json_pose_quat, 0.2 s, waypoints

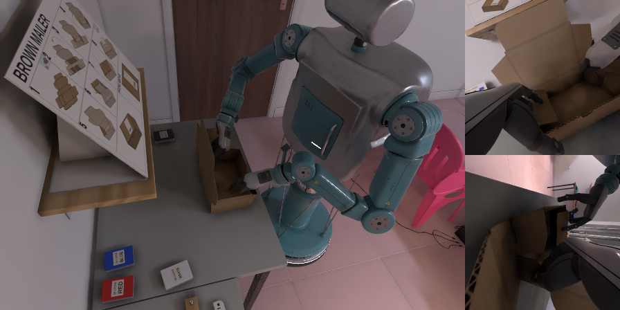R 467 -149 52, 69 -13 -72, 11 99 -7, 0, tips 19 39 124, 17 50 125, 7 45 63. L 413 42 63, 8 -34 -94, -98 16 -14, 56, tips 15 0 125, 19 -99 125, 6 -44 74. Base. Camera 776 473 822, -38 -56 -73, -87 48 9
{"right": {"position": [0.467, -0.149, 0.052], "rotation": [0.373, 0.039, 0.926, -0.053], "gripper": 0.000, "thumb": [0.019, 0.039, 0.124], "index": [0.017, 0.050, 0.125], "middle": [0.007, 0.045, 0.063]}, "left": {"position": [0.413, 0.042, 0.063], "rotation": [0.081, 0.630, -0.756, 0.158], "gripper": 0.056, "thumb": [0.015, 0.000, 0.125], "index": [0.019, -0.099, 0.125], "middle": [0.006, -0.044, 0.074]}, "base": [0.000, 0.000, 0.000]}

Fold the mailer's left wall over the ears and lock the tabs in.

{"right": {"position": [0.468, -0.149, 0.048], "rotation": [0.370, 0.039, 0.927, -0.055], "thumb": [0.024, 0.065, 0.112], "index": [0.022, 0.027, 0.111]}, "left": {"position": [0.416, 0.049, 0.060], "rotation": [0.085, 0.596, -0.783, 0.158], "gripper": 0.051, "thumb": [0.015, 0.000, 0.124], "index": [0.009, -0.088, 0.125], "middle": [0.006, -0.043, 0.074]}}
